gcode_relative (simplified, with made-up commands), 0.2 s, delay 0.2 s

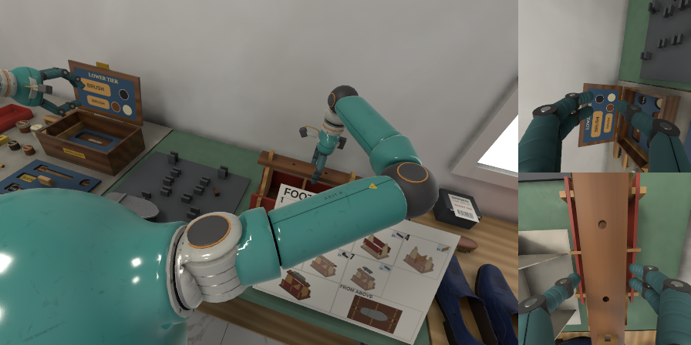R 476 -454 204, 0 3 -100, 98 -19 -1, 69, tips 0 -43 145, 12 43 147, -12 43 146. L 490 249 338, 82 -34 -47, -49 3 -87, 32, tips 0 25 145, 12 -24 146, -12 -24 146. Base. Camera -151 -279 711, 75 0 -66, 9 -99 11

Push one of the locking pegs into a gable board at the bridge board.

T1 G91 G1 X-0.2 Y1.4 Z16.4 A0.0 B0.0 C0.0 S69.0
T1 M100 (thumb) 0.0 2.6 0.0
T1 M100 (index) 0.0 -2.9 0.1
T1 M100 (middle) 0.0 -2.7 0.1
T2 G91 G1 X0.0 Y0.0 Z0.0 A0.0 B0.0 C0.0 S32.5
